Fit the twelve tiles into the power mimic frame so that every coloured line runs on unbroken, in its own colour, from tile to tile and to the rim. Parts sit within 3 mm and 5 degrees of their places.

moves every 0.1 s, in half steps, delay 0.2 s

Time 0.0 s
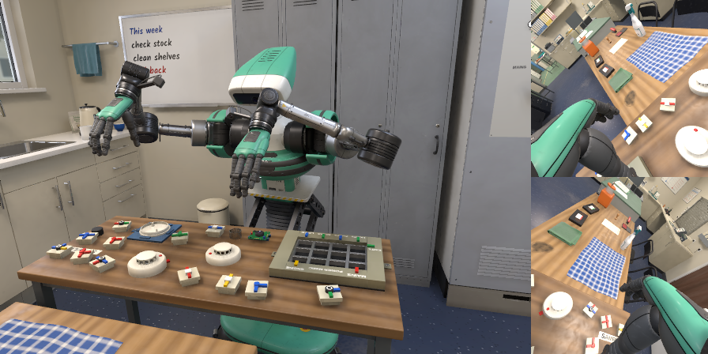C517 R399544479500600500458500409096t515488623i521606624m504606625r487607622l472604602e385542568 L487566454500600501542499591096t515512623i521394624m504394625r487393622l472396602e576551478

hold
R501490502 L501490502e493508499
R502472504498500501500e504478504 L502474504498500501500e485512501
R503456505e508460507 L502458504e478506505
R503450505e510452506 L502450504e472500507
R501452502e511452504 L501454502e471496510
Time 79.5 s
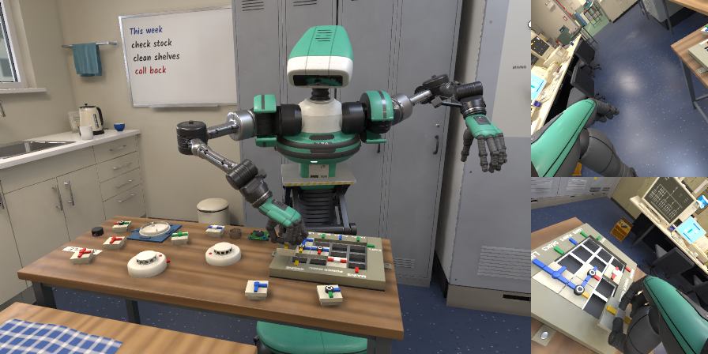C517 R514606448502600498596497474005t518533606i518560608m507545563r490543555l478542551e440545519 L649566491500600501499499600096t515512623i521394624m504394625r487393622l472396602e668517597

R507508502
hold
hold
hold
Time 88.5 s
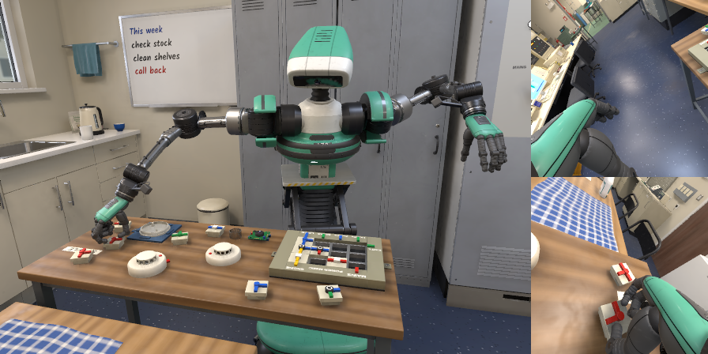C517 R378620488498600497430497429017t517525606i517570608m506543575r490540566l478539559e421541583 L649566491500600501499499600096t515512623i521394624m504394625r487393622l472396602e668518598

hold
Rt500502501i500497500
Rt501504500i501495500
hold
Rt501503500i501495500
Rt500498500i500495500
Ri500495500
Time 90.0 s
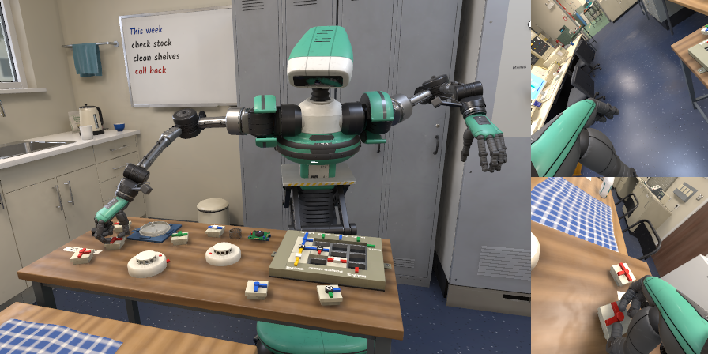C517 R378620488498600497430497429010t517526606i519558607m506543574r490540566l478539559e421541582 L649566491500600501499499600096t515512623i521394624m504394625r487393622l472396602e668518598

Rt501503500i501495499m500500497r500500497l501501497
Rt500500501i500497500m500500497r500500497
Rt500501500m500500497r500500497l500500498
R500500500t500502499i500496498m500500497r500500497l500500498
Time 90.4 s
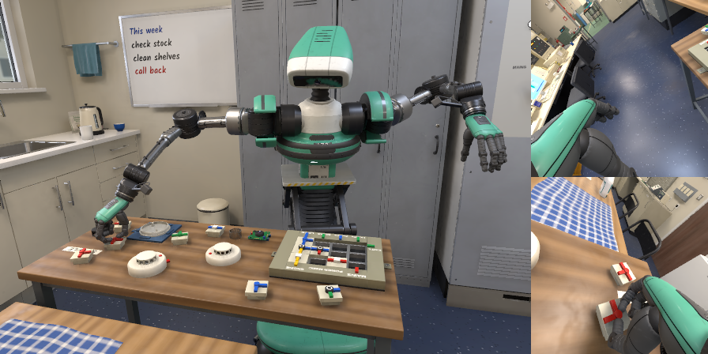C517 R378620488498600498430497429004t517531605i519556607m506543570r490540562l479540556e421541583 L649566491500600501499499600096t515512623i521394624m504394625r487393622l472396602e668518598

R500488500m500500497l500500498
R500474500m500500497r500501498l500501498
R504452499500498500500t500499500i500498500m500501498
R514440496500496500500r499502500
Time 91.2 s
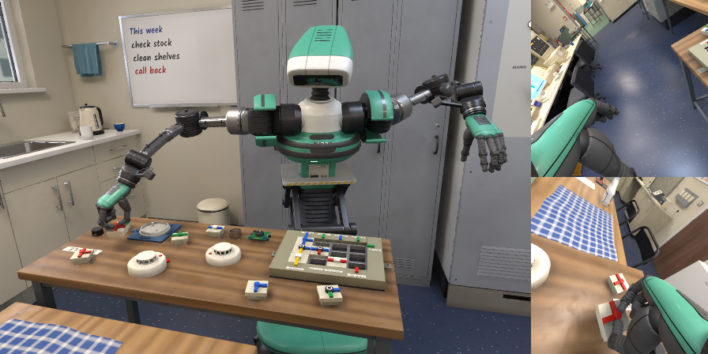C517 R383607487498600497433497426005t517530606i519555608m506544565r490542558l478541553e422541587 L649565491500600501499499600096t515512623i521394624m504394625r487393622l472396602e668517598

R604498470500474500500t500502499
R604500472500474500500
R605500474499476498500e498504484
R604500472499476498500i500496498e496508478
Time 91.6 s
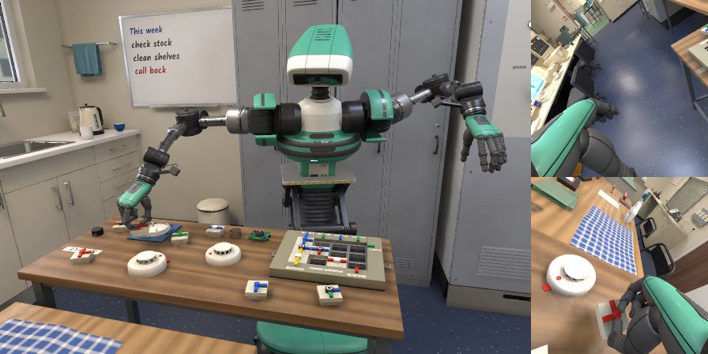C517 R404606481498600497447497415003t518531606i519555608m506544567r490542559l478541553e422541587 L649566491500600501499499600096t515512623i521394624m504394625r487393622l472396602e668516597

R602500472500476500500
R602496472500474500500
R605500474499474498500t499501499
R602500472499476498500
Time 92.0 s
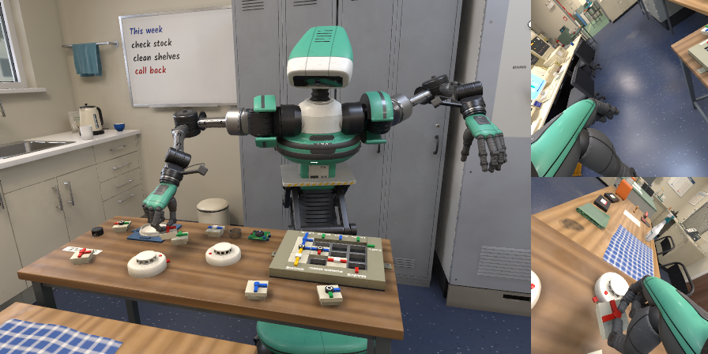C517 R426606475498600497463496407003t518532606i519555608m506544567r490542559l478541553e421541583 L649566491500600501499499600096t515512623i521394624m504394625r487393622l472396602e668518598

R602500472500476500500
R604500472500474500500l501500501
R604500472499474498500
R602500472499476498500
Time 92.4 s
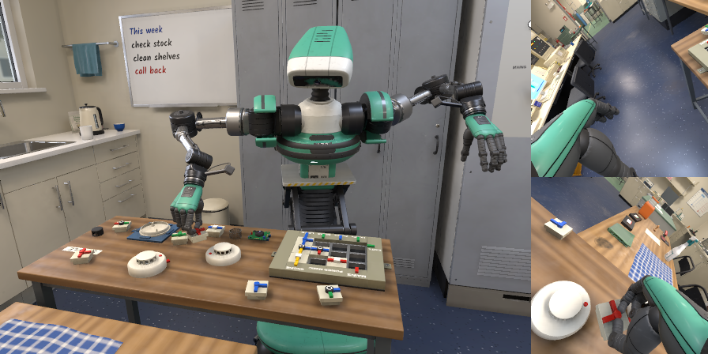C517 R449606469499600497481496402003t517531606i519555608m506544567r490542559l478541553e420541574 L649566491500600501499499600096t515512623i521394624m504394625r487393622l472396602e668518598

R602498472500476500500
R603498474500476500500e512500422
R603500474500476500500
R602498472499474498500t500502499
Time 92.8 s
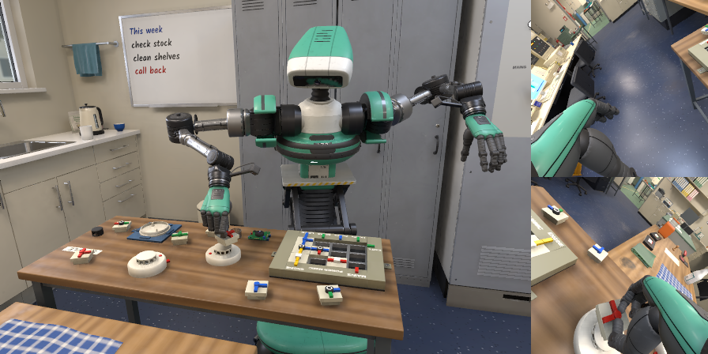C517 R472606463500600497500497400003t517531606i519555608m506544567r490542559l479541554e421542559 L649566491500600501499499600096t515512623i521394624m504394625r487393622l472396602e668518598

R602502472499474498500
R602498472500476500500e534500418
R602498472500476500500t500502498i501495497m500500499r500500499l500500499e540496419
R604498472499476498500t500503498m500500498r500501498l500500498e545498421
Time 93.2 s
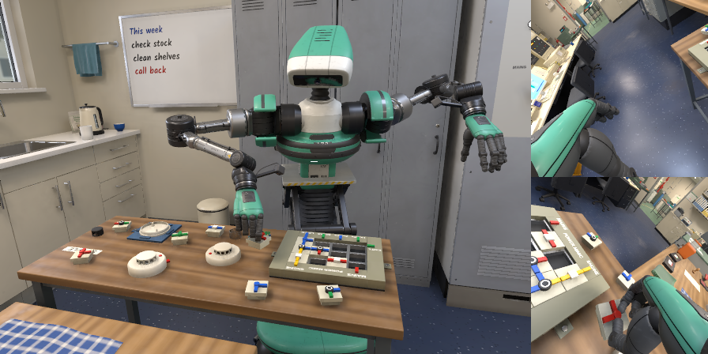C517 R494606457501600497519497402003t517532606i519555608m506544567r490542559l479541554e425543542 L649566491500600501499499600096t515512623i521394624m504394625r487393622l472396602e668517597

R605500474499476498500t500504498i501494497m500500497
R600500473500476500500i501493496m500501498r500501498l500501498
R587504476498478501500t500504497m500501498
R569512481498482499500
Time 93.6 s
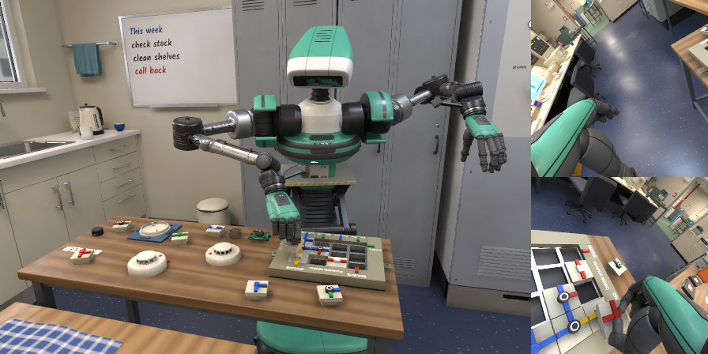C517 R517606451501600497536497407002t517533607i519555608m506544564r490542558l478541552e435542525 L649566491500600501499499600096t515512623i521394624m504394625r487393622l472396602e668518598

R542516488499490498500r500501499
R519514495499496498500
R506510500
hold
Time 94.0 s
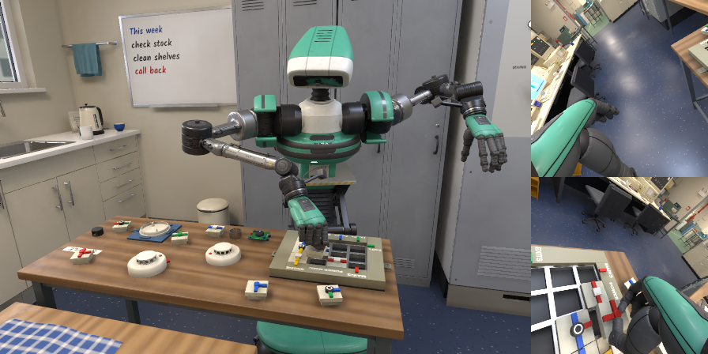C517 R529609448501600498546497411002t518533607i518556609m506545563r490543556l478542551e445544514 L649566491500600501499499600096t515512623i521394624m504394625r487393622l472396602e668517598

hold
hold
R499502498500494500500
R499506496498488499500e500494500
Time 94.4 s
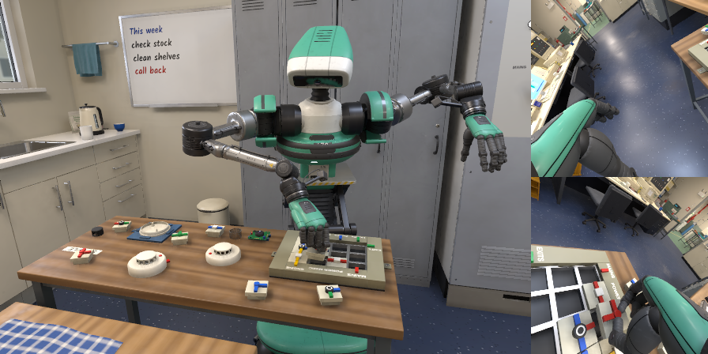C517 R530610448502600497546496411002t518533607i518556609m506545563r490543556l478542551e445545514 L649566491500600501499499600096t515512623i521394624m504394625r487393622l472396602e668517598

R499512496498486499500
R499516496499490498500
R500516500
R501512502500498500500
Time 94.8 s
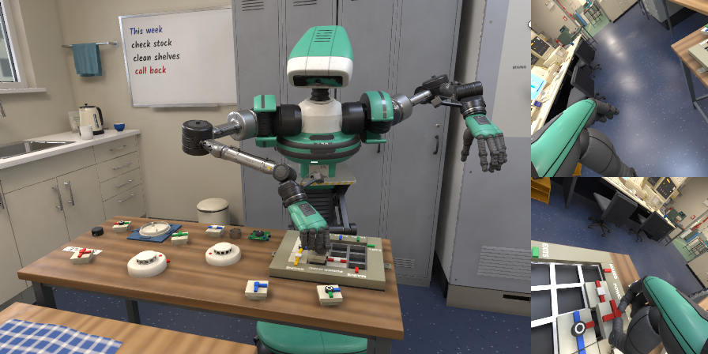C517 R530612447503600496553495415002t518533607i518556609m506545563r490543556l478542551e445544514 L649566491500600501499499600096t515512623i521394624m504394625r487393622l472396602e668517598

R501510502
R502506501
R501504504
hold
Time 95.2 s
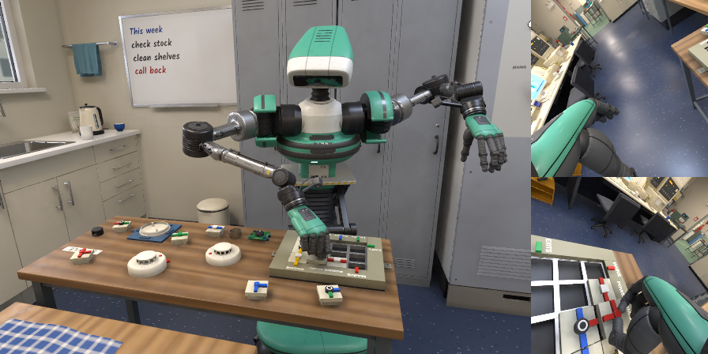C517 R530615447503600497554495416002t518533607i518556609m506545563r490543556l478542551e445546514 L649566491500600501499499600096t515512623i521394624m504394625r487393622l472396602e668517598

R502500499
R503500497
R499500498
R494502502
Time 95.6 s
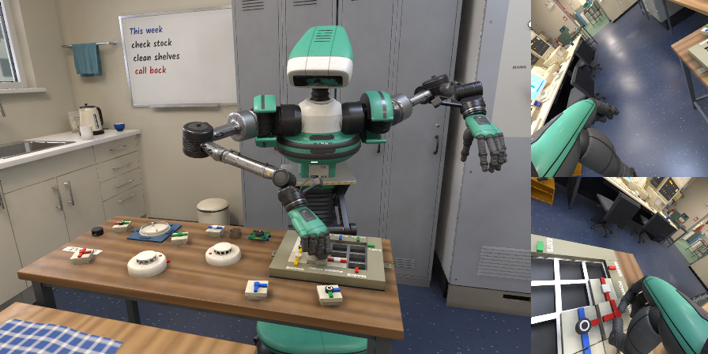C517 R531615447503600496554495416002t518533607i518556609m506545563r490543556l478542551e445546514 L649566491500600501499499600096t515512623i521394624m504394625r487393622l472396602e668517598

R498502499
R501502496
R502502499
R501502504
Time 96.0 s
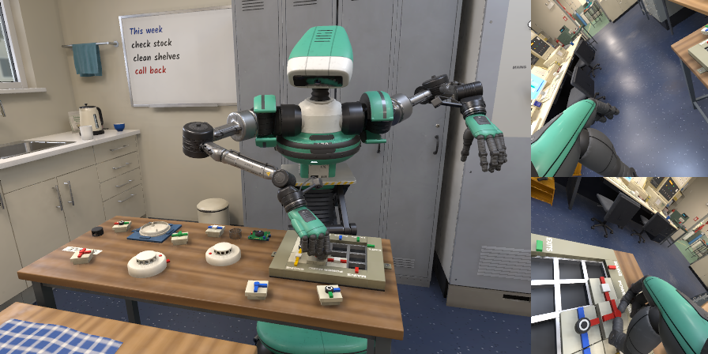C517 R530615447503600496554495416002t518533607i518556608m506545563r490543556l478542551e445546514 L649566491500600501499499600096t515512623i521394624m504394625r487393622l472396602e668517598

R502502501t499503497
R503502497
R501504498
R498508501
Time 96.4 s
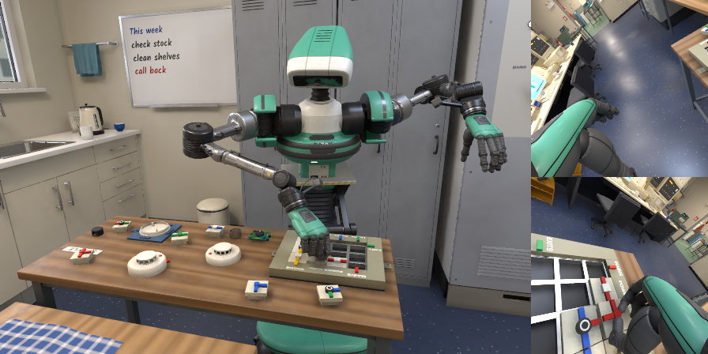C517 R530616447503600497554495416002t518533607i518556608m506545563r490543556l478542551e445547514 L649566491500600501499499600096t515512623i521394624m504394625r487393622l472396602e668517598

R498512501
R500512500
hold
hold
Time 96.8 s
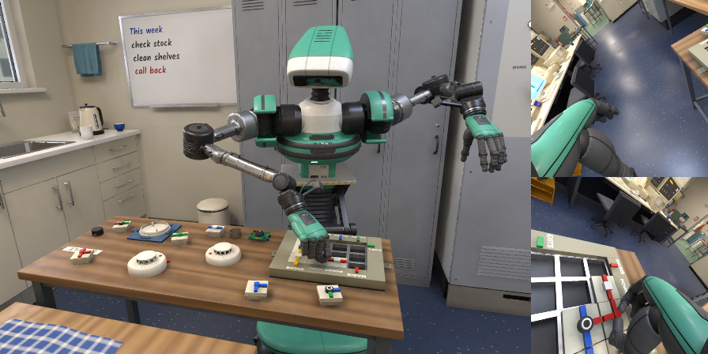C517 R530618447503600497554495416002t517533607i519556608m506545563r490543556l478542551e446547514 L649566491500600501499499600096t515512623i521394624m504394625r487393622l472396602e668517598

hold
Rt499502499i501494497
Rt500501499i501498499
Rt500499500i500501500
Rt500498500
Rt500497501i499502500
Rt500497501i499503500
Rt500494501i499508500m500499502r500499501l500499501
Rt499490499i498512500m500499505r500500503l500500503
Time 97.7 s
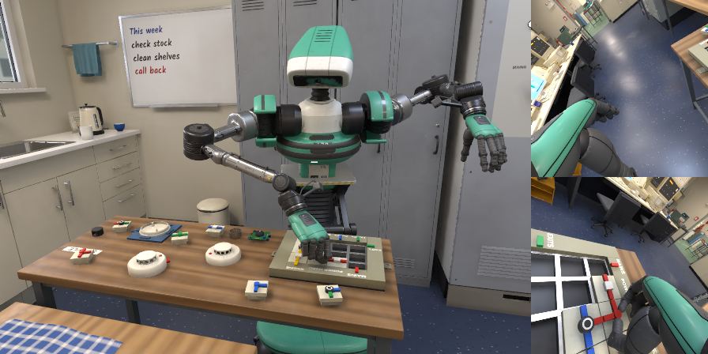C517 R530618447503600497554495416005t517531606i518557608m506545563r490543556l478542551e446548514 L649566491500600501499499600096t515512623i521394624m504394625r487393622l472396602e668517598

Rt499489499i499510499m500500506r500499504l501498505
Rt499489500m500500506r500496505l500499503
Rm500500506r500498506l501498505
Rt501495500m500499505
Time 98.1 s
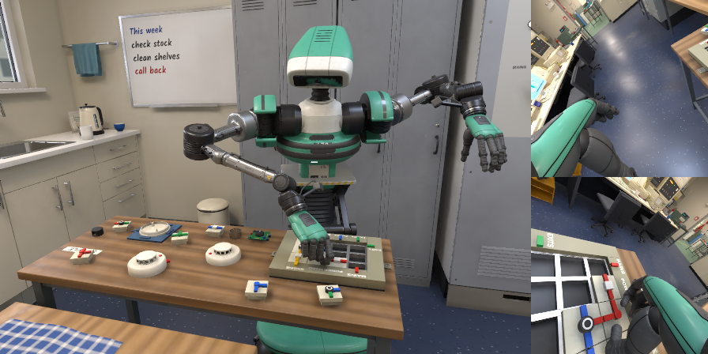C517 R530618447503600497554495416021t517521605i517569608m506544568r490542560l478540555e446548514 L649566491500600501499499600096t515512623i521394624m504394625r487393622l472396602e668517598

R498500501t501497500r500501503
R498490501r500500502l500500502
R498476499500502500500t501499500l500500501
R500460492500510500500t499502500
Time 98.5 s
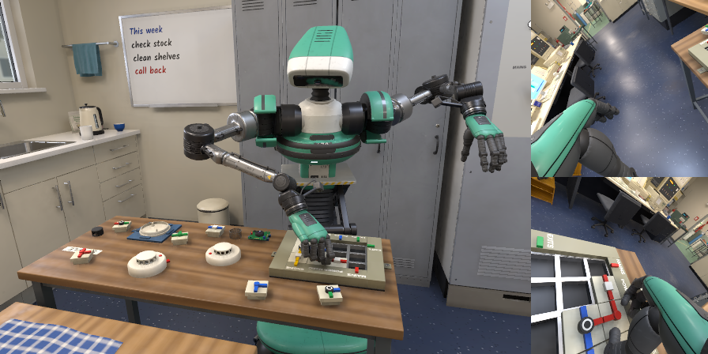C517 R531618447503600497554496416024t518518606i517570607m506544574r490541565l479539559e446548514 L649566491500600501499499600096t515512623i521394624m504394625r487393622l472396602e668517598

R502456483500522500500t500505500
R504470470501538502500t499506500
R503484458501552502500e538496471
R503494451501562502500e552498463
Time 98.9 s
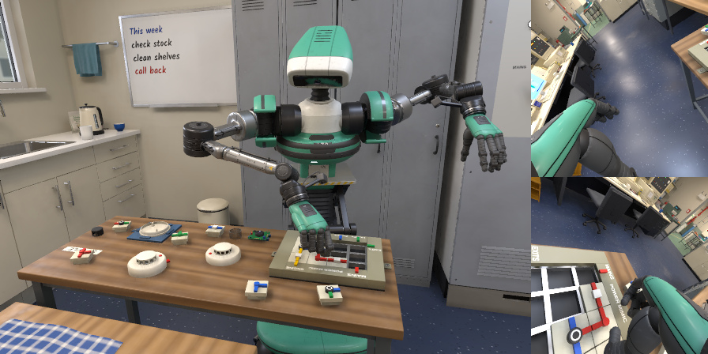C517 R530610445503600497544496410022t517520607i517570607m506543574r490540566l479539560e446546513 L649566491500600501499499600096t515512623i521394624m504394625r487393622l472396602e668517598

R504498447501566502500e562502460
R504500447501566502500t500501500e570506460
R504500447501566502500e577508464
R504500447501566502500e584508467
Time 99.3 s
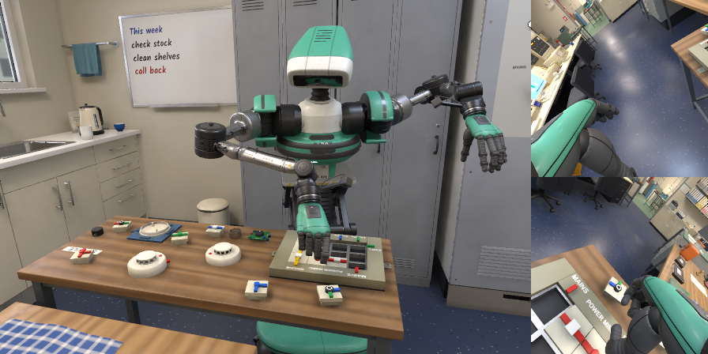C517 R531609434500600497500497400019t517523606i517570607m506543574r490540566l479539560e456546506 L649566491500600501499499600096t515512623i521394624m504394625r487393622l472396602e668517598

R505500449501566502500e592508471
R503504451501562502500e593510477
R502504456499556502500
R502506468498540501500
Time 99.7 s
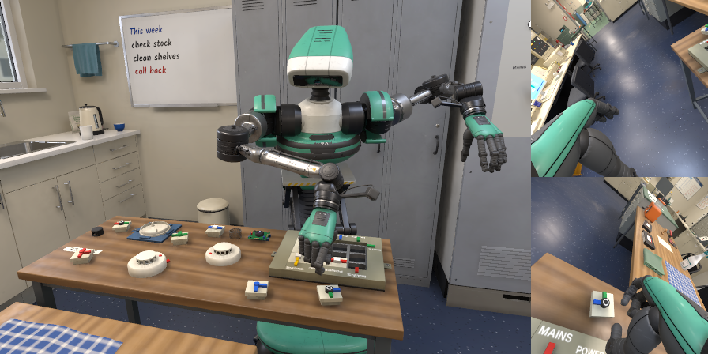C517 R532609423499600498453497412018t517524606i517570607m506543574r490540566l479539560e474547499 L649566491500600501499499600096t515512623i521394624m504394625r487393622l472396602e668517597

R501504481498524501500
hold
hold
R500500500500500500500
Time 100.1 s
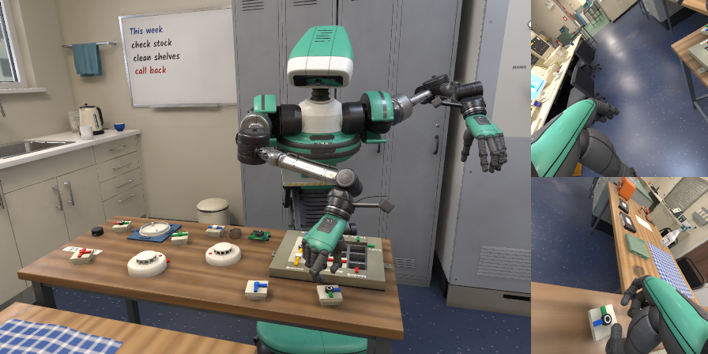C517 R532610417498600498432497427018t517524606i517570607m506543574r490540566l479539560e489549497 L649566491500600501499499600096t515512623i521394624m504394625r487393622l472396602e668517598

hold
hold
R500506500
R502516499
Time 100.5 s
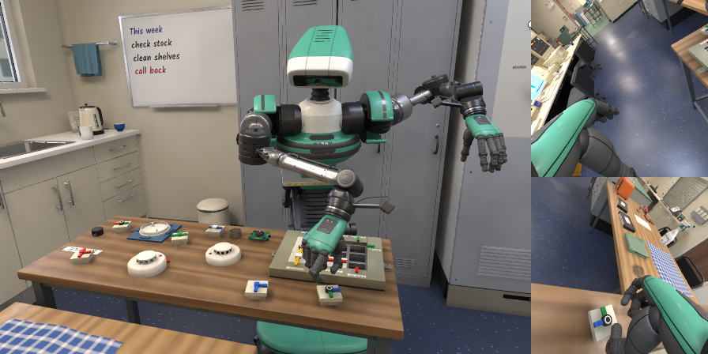C517 R532610417498600498431497428018t517524606i517570607m506543574r490540566l479539560e490549497 L649566491500600501499499600096t515512623i521394624m504394625r487393622l472396602e668517598

R504526499500502500500
R503532497
R501530498
R500526500
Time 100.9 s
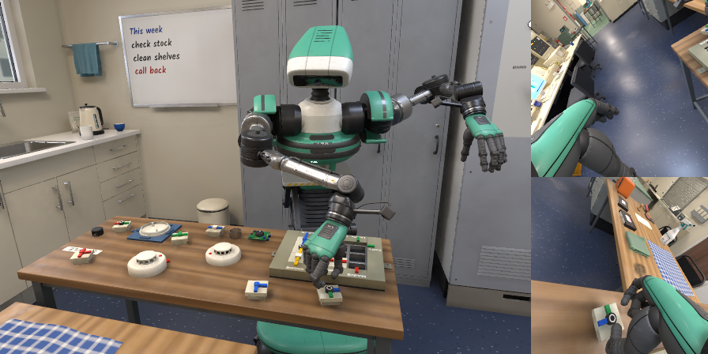C517 R533614416498600498430497428018t517524606i517570607m506543574r490540566l479539560e492551497 L649566491500600501499499600096t515512623i521394624m504394625r487393622l472396602e668517598

R500518500
R500512500
hold
hold
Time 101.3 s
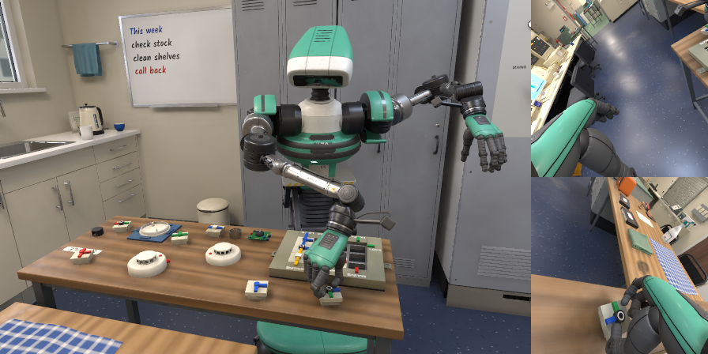C517 R533619416498600498430497428018t517524606i517570607m506543574r490540566l479539560e494554497 L649566491500600501499499600096t515512623i521394624m504394625r487393622l472396602e668517598

Rt501504500i501495500
hold
hold
Ri500496500
Rt500497501i500496501
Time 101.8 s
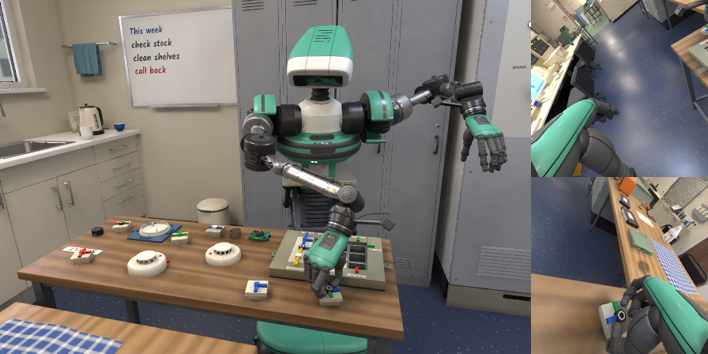C517 R533619416498600498431497428014t517527606i518567607m506543574r490540566l479539560e494554497 L649566491500600501499499600096t515512623i521394624m504394625r487393622l472396602e668517598

Ri500496501
Ri500495500
Ri501495500
R501502502i501495500
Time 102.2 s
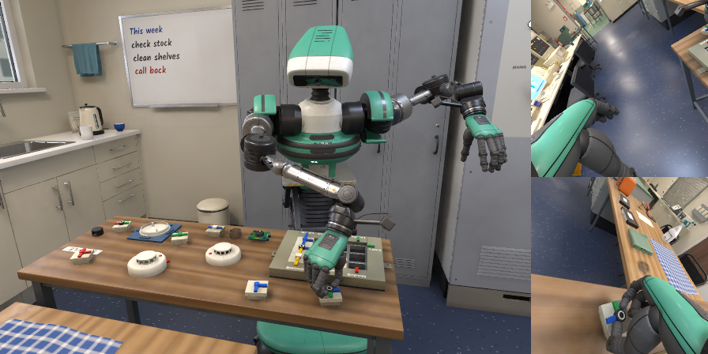C517 R533619416498600498430497428012t517526606i518562608m506543574r490540566l479539560e494554497 L649566491500600501499499600096t515512623i521394624m504394625r487393622l472396602e668517598

Rt500501500i500499500
Rt500504499i500499498m500500499r500500499l500500499
Rt500506498i500497497m500500497r500500497l501500497
Ri501495497
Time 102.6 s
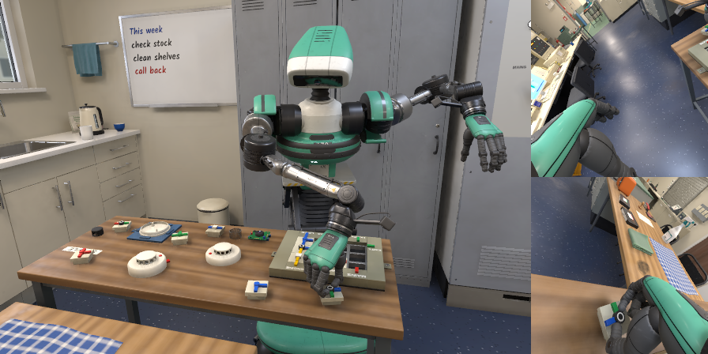C517 R533619416498600498430497428011t517525606i519558608m506543574r490540566l479539560e494554497 L649566491500600501499499600096t515512623i521394624m504394625r487393622l472396602e668517598

Rt501504499i501494498m500500497r500500497l501501497
Rt501502499m500500497r500500497l501500497
Rm500500497l500500498
Rt500503498m500500497r500500497l500500498
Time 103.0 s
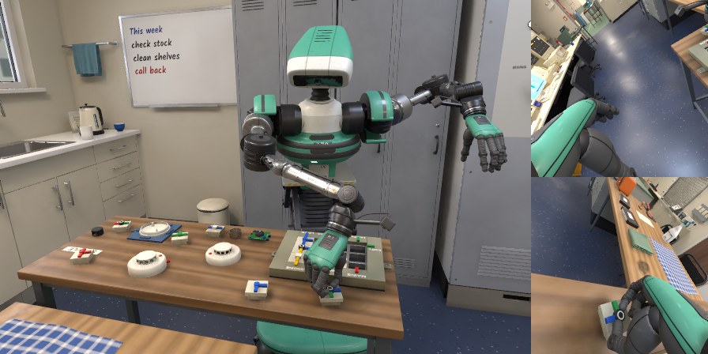C517 R533619416498600498431497428007t517529606i518559607m506544571r490540563l479539557e494554497 L649566491500600501499499600096t515512623i521394624m504394625r487393622l472396602e668517598

R500494500m500500497r500500497l500500498
R500482500m500500497l500501498
R500462500t500502499m500500497r500501498l500501498
R499444504500496500500t500500499i501496498m500501498e480468495
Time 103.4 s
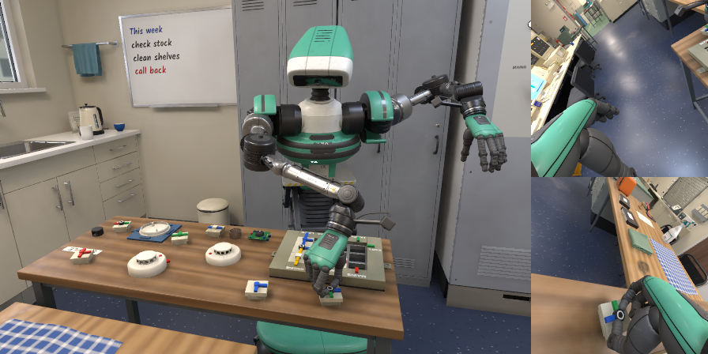C517 R533619416497600498431497428007t518530606i518559608m506544567r491540559l479539554e494554497 L649566491500600501499499600096t515512623i521394624m504394625r487393622l472396602e668517598

R501442512500484500500i501495498l500501499
R502456522500468500500t499500499m500501500r499502500l500501500
R503474532500452500500m500500501r499501500
R502488539500442500500
